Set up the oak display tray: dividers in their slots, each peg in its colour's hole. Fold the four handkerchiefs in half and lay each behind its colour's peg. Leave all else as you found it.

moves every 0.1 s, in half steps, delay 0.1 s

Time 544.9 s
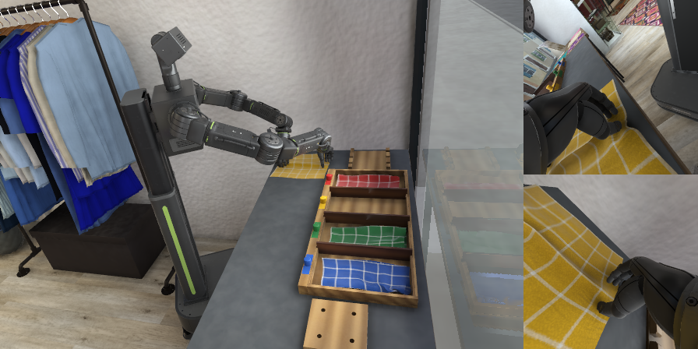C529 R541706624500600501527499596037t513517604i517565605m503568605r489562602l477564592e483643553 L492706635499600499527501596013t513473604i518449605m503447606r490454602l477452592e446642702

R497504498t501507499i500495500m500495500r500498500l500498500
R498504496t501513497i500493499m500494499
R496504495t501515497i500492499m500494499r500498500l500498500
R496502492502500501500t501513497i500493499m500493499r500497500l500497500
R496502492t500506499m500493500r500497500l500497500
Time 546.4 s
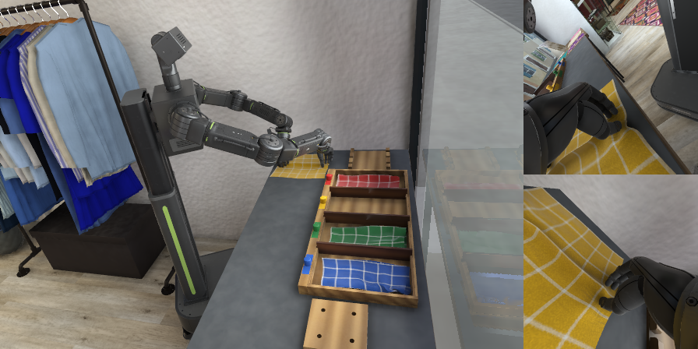C529 R541706622500600502527498596023t513523604i517558606m503560605r489558602l477560592e483644551 L492706635499600499527502596013t513473604i518449605m503447606r490454602l477452592e446642702

R498504499t500505499i500497499m500498499r500495500l500495500
R500504500497500500500t500510498i500494498m500496499r500496500l500496500
R499502502t501511498
hold
R499502502i500498500r500499500l500499500
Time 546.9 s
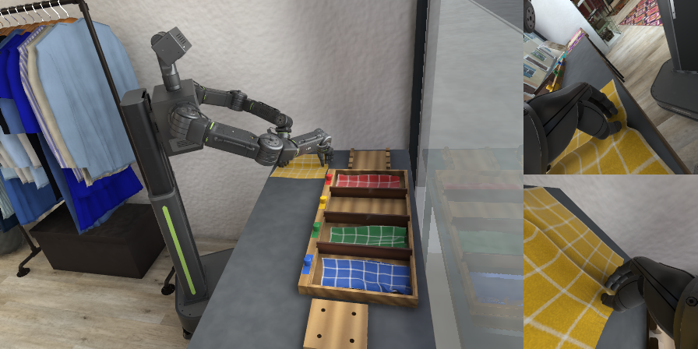C529 R541706623500600501527499596009t514533602i517552604m503557605r489553602l477554592e483644552 L492706635499600499527502596013t513473604i518449605m503447606r490454602l477452592e446642702

Rt500503499i500498500m500498500r500498500l500499500
Ri500498500m500498500l500498500
R498500499t500503499i500497500m500498500
Rr500499500
Rt500503499m500498499r500499500l500499500
Rt500504499i500497499m500498500r500498500l500499500
R498500499l500499500
hold
Rm500498500l500499500
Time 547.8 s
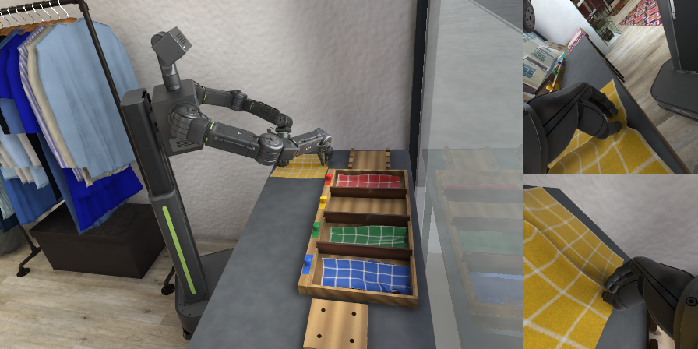C529 R541706623500600501527499596005t514535602i518551605m503554605r489549602l477551592e483643552 L492706635499600499527501596013t513473604i518449605m503447606r490454602l477452592e446642702

R498500499i500496499
hold
Rt500504499
Rr500499500l500499500
hold
Rm500499500
Ri500495499
Rt500504499
Rm500498500r500499500
Rl500499500
Rt500505498m500498499
Ri499495498r500499500
Rt500506498i499494498
Rt500506498 L499500502i500499500r500497500l499498500
L499498502t500501501i500498500m500501500r500494500l499495500
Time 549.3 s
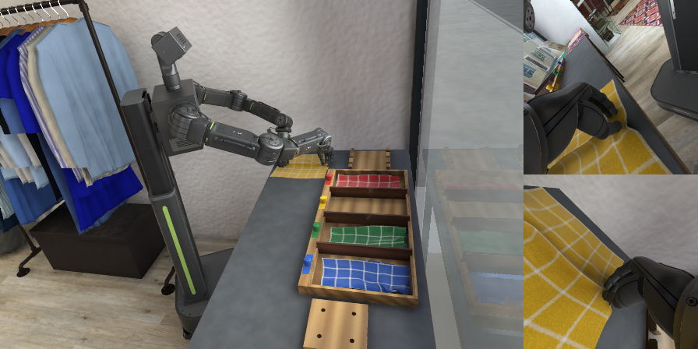C529 R541705623500600501527499596002t513536603i517550605m503551604r489546602l477548592e483643552 L492706635499600499527501596013t513473604i518449605m503447606r490454602l477452592e446642702

R498500499 L499494502i500498500m500500499r500493500l500494500
L497490500l500495500
L498486499
R497498498 L498484499t500504500i500496500m500496500r500495500l500495500
L498482499t500509500i500490500m500491500r500491500l500491500
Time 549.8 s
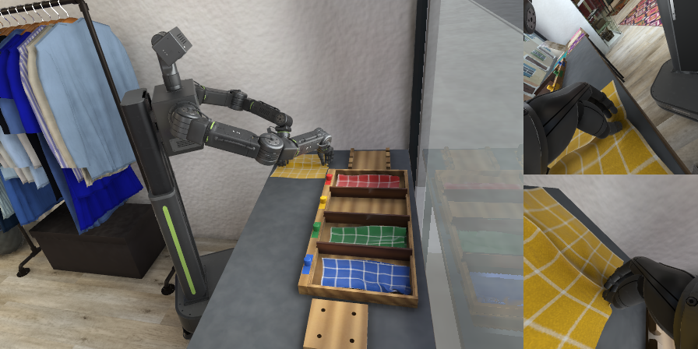C529 R541705623500600501527499596002t513536602i517550605m503551604r489546602l477548592e483643552 L492704636499600499527501596016t513475605i518446605m503446605r490446602l476444592e446641702

R497496498 L499482502t500514500i500486500m500486500r500486500l500489500
R498494499 L498480503t500517500i500483500m500484501r500488500l500484500
R498492499e505490504 L499480504t500513500m500487500r500488500l500487499
R497490500l499499500 L498480506i500493500r500491500
R497488500 L498482506m500497500l501498499
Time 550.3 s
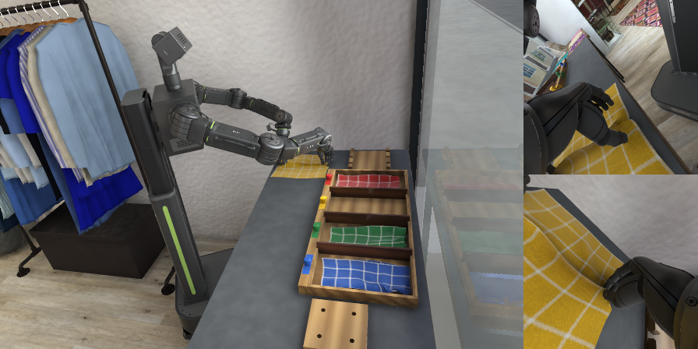C529 R541705623500600501527499596000t513537602i517549605m503551604r489546602l477548592e484642551 L492700637499600499527501596056t513495605i518426605m503426605r490427603l477426592e446639704

R496488499 L499486509
R496488499 L499488509t500501500
R496486499 L500492507
R496486499 L498494506
R497486498 L499496504
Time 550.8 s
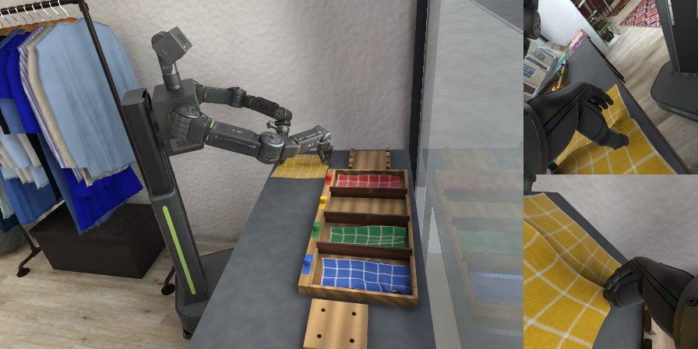C529 R541702623500600501527499596000t513537602i517549605m503551604r489546602l476548592e484641550 L493698638499600499527501596058t513496605i518426605m503425605r490425603l478427592e445638705

R497488498
R498488499 L499498502
R497490500
R497492500
hold
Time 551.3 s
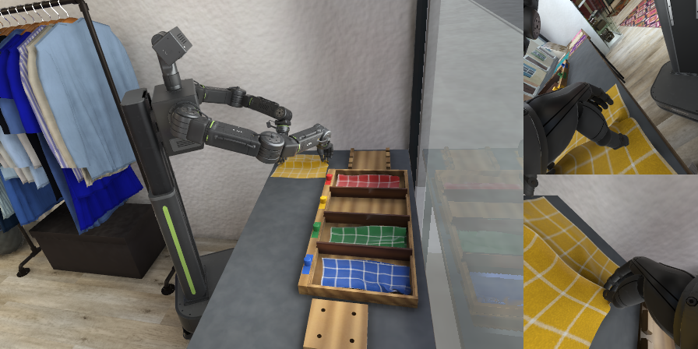C529 R541701623500600501527500596000t513537602i517549605m503551604r489546602l476548592e484640549 L493698639499600499527501596058t513496605i518426605m503425605r490425603l478427592e445638705

R498496499
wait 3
R497494498
R497490498
R497486498
R497484500
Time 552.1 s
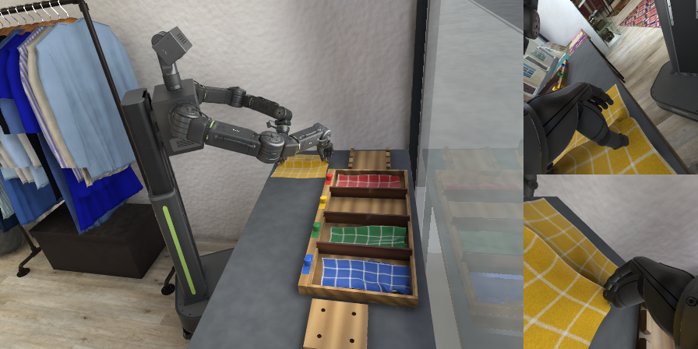C529 R541700623500600501527500596000t513537602i517549605m503551604r489546602l476548592e485640549 L493698639499600499527501596058t513496605i518426605m503425605r490425603l478427592e445638705

R497482500
R497480500
R498478499
R498478499
R498478499
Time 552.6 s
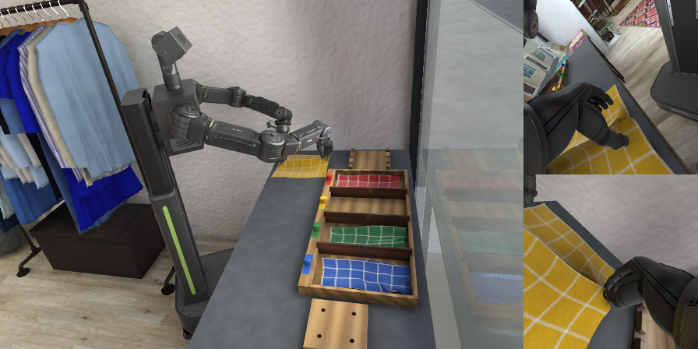C529 R541696623500600501527500596000t513537602i517549605m503551604r489546602l476548592e485638548 L493698639499600499527501596058t513496605i518426605m503425605r490425603l478427592e445638705

R498478499
R498480499
R498480499
R498482499
R498484499
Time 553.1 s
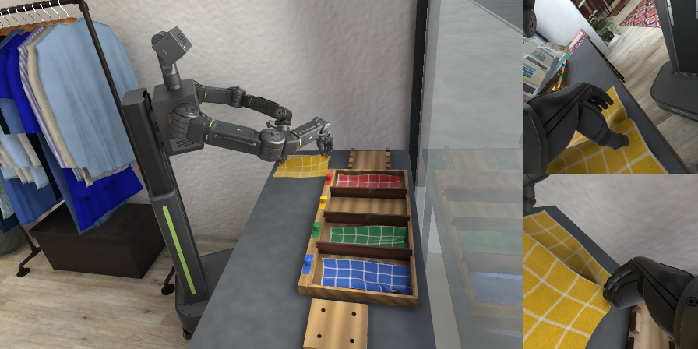C529 R541692623500600501527499596000t513537602i517549605m503551604r489546602l476548592e486637547 L493698639499600499527501596058t513496605i518426605m503425605r490425603l478427592e445638705

hold
hold
hold
hold
L499504494t500498500i500501500r500502500l499499500
L500510490t500491500i500505500m500502500
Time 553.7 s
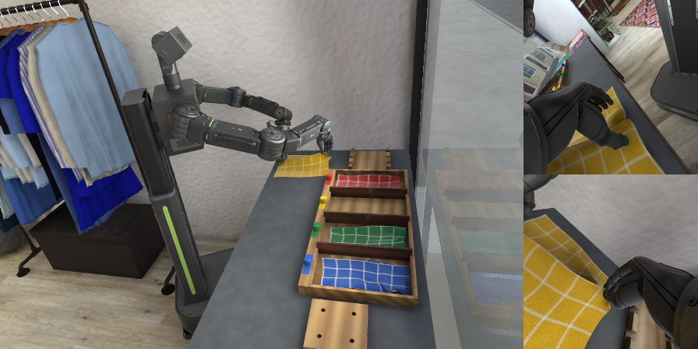C529 R541691623500600501527499596000t513537602i517549605m503551604r489546602l476548592e486636547 L493698639499600499527501596058t513496605i518426605m503425605r490425603l478427592e445638705

L499518487t500498500i500501500m500501500
L499524487t500491500i500505500m500504500
L499524487t500503500i500499500m500501500
L500524490
L500520493
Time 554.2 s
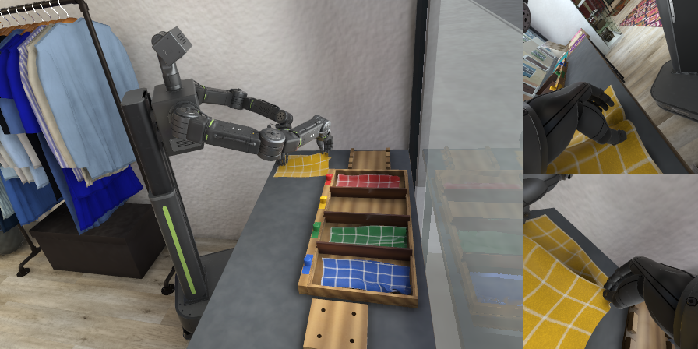C529 R541691623500600501527499596000t513537602i517549605m503551604r489546602l476548592e486636547 L493703636499600499527501596052t513493605i518428605m503428605r490426603l477426592e446641703

L498518496
L497514498
L498510499
L498506499
L498504499
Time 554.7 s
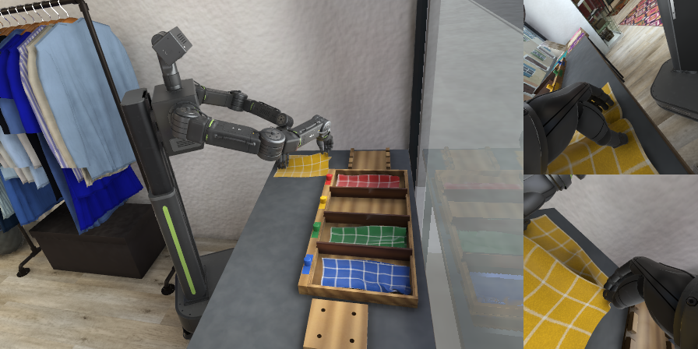C529 R541691623500600501527499596000t513537602i517549605m503551604r489546602l476548592e486636547 L493706636499600499527501596054t513494605i518428605m503428605r490426603l477426592e446642701

L498504499
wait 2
Lt500502500i500498500m500497500r500499500l500498499
L499504502
Lt499503500i500497500m500495500r500497500l500497499
L499504504t499504500m500495500l500496499
L500504507t499506499i500498500m500495500l500496499
L500504507497500500500t499508499i500497500m500495500r500498500l500497499
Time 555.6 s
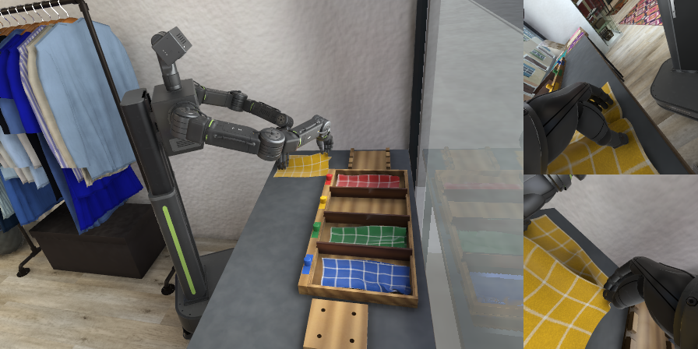C529 R541691623500600501527499596000t513537602i517549605m503551604r489546602l476548592e486636547 L493706636499600499527501596058t513494605i518425605m503423605r490424603l477423591e446642701

L500504507t499509499
L501504508t499512499i500497500m500496500r500497500l500497499
L500504510t499512499m501500500
L500504510t499515498i500497500m500499500r500496500l500497499
Lt499513498
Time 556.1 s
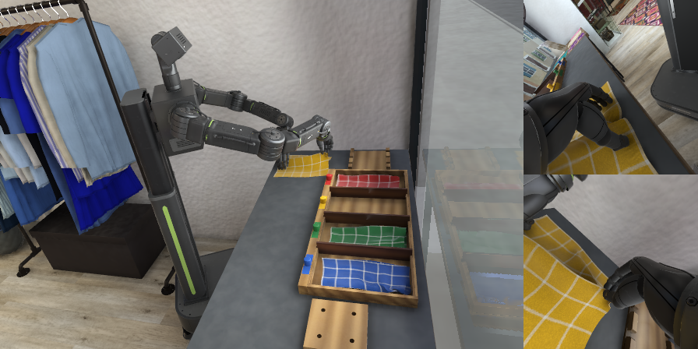C529 R541691623500600501527499596000t513537602i517549605m503551604r489546602l476548592e486636547 L494706637499600499527502596067t512500604i518421606m504419605r490420603l477420590e446642702

L500504507t500512498i500497500m500498500r500497499l500497499
L500502507
Li499498500
Lt501496501m499501501r500499500
Lt501491503m499501501r500503500l500502501
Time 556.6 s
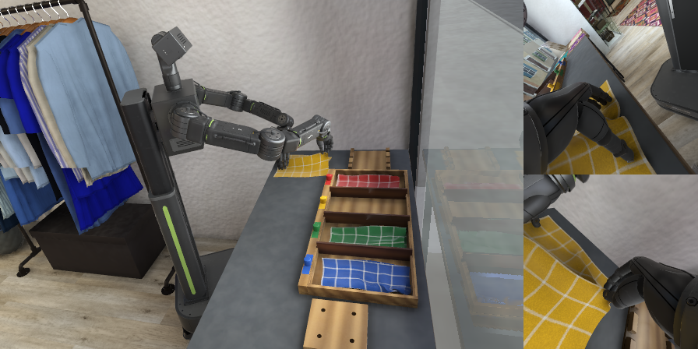C529 R541691623500600501527499596000t513537602i517549605m503551604r489546602l476548592e486636547 L494706638499600498527502596081t512513602i518416605m504415605r490417602l477417588e445643702

Lt501479504i500508501m500506500r500505500l500504502
Lt501471504i500513501m500509500
Lt501475503i500510501m500507500
Lt501482501m500503500r500503500l500502501
Lt501490500i500499500l500502501
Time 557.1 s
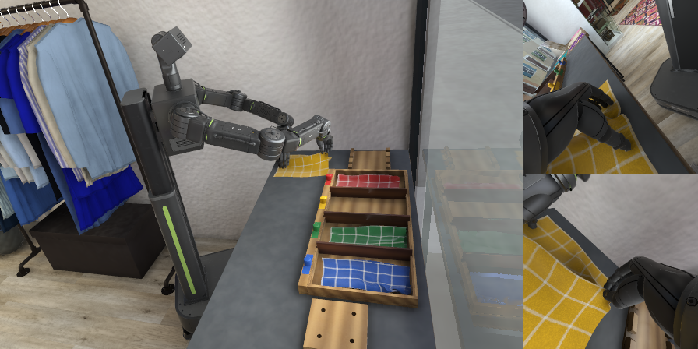C529 R541691623500600501527500596000t513537602i517549605m503551604r489546602l476548592e486636547 L494706639500600499527501596062t512499606i517427607m504422605r490422602l477421590e445642702

Lt500495500i500497499m500499500r500503500l500502501
Lt500497500l500502501
Lt500497500r500502500
L497502498t500498500i500497500r500499500l500499500
L496498499t500501499i500497499r500496500l500496499
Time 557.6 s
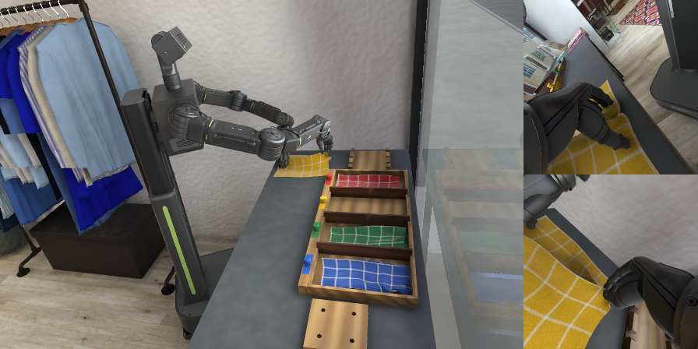C529 R541691623500600501527499596000t513537602i517549605m503551604r489546602l476548592e486636547 L494706638500600499527501596064t512500605i517425606m504422605r490425602l477424591e446642702

L497494500t500499500i501500500m500501500r500500501l500501500
L497488500t501493501i500504500m500503500r500504500l500504501e503490502
L497482500t501485501i500509500m500505500r500506500l500505501
L497476500
L498472499t500502499i500499500r500499500l500498500
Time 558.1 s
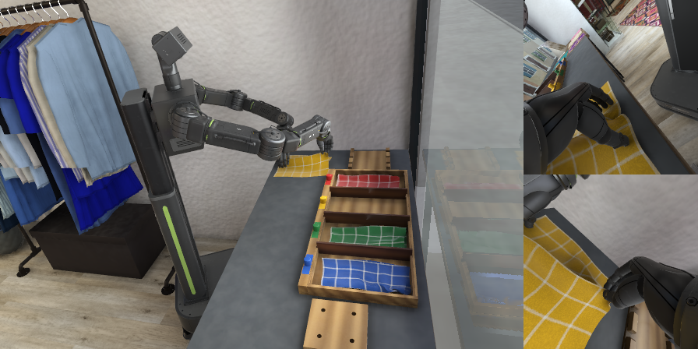C529 R541691623500600501527499596000t513537602i517549605m503551604r489546602l476548592e486636547 L494704638499600498527502596051t513491606i517429606m504425605r490428602l477427592e446641703

L498470499t500505499i500502500m500503500r500502500l500501500
L496470495503500500500t500497499i500506500m500505500r500507500l500508500
L494470491504500498500t500497500i500504500r500505500l500505500
L492476484t500496500i500505500m500505500r500505500l500504500
L491480481t500496500i500506500m500505500r500505500l500504500
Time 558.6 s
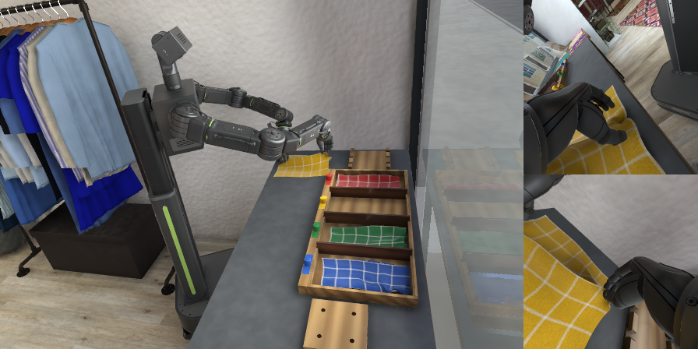C529 R541691623500600501527499596000t513537602i517549605m503551604r489546602l476548592e486636547 L494698638500600500527500596044t513489605i517434606m504431605r490433602l477432592e446638704

L491488479m500505500r500505500
L492492477t500496500i500506500m500505500r500505500l500504500
L492498474t499495500i500506500m500505500r500505500l500504500
L492500474i500506500m500505500r500505500l500504500
L490504473t500495500i500506500m500505500r500505500l500505500
